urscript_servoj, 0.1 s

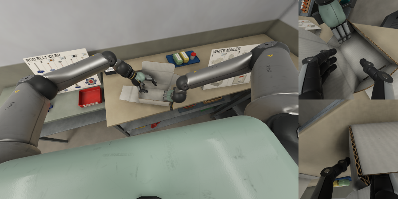R joints 83 46 -124 122 -54 -54 86, 463 -244 33, 49 -12 -87, 29 96 3, 9, tips 0 -1 144, 23 26 146, 0 25 146, -23 24 146. L joints 71 23 -86 85 -54 11 79, 512 -90 125, -14 -65 -75, -38 73 -56, 60, tips 0 39 145, 23 -38 146, 0 -38 147, -23 -38 147. Torso joints 838. Base. Head -11 62. Camera 119 -13 696, 46 -9 -88, -18 -98 0
servoj([1.4561, 0.7999, -2.1662, 2.1371, -0.9375, -0.9387, 1.4972]) # right
rq_move(238) # right
set_thumb([0.000, -0.001, 0.144]) # right
set_index([0.023, 0.026, 0.146]) # right
set_middle([0.000, 0.025, 0.146]) # right
set_ring([-0.023, 0.024, 0.146]) # right
servoj([1.2392, 0.3955, -1.5010, 1.4892, -0.9448, 0.1983, 1.3818]) # left
rq_move(134) # left
set_thumb([0.000, 0.039, 0.145]) # left
set_index([0.023, -0.038, 0.146]) # left
set_middle([0.000, -0.038, 0.147]) # left
set_ring([-0.023, -0.038, 0.147]) # left
set_torso([0.838])
set_base([0.000, 0.000, 0.0000])
set_head([-0.1855, 1.0805])

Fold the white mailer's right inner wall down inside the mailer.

servoj([1.4543, 0.8000, -2.1677, 2.1377, -0.9331, -0.9444, 1.4953]) # right
rq_move(255) # right
set_thumb([0.000, 0.011, 0.137]) # right
set_index([0.023, 0.018, 0.144]) # right
set_middle([0.000, 0.014, 0.143]) # right
set_ring([-0.023, 0.013, 0.142]) # right
servoj([1.3018, 0.2936, -1.5580, 1.4375, -0.9727, 0.1590, 1.2828]) # left
set_base([0.000, 0.000, -0.0005])
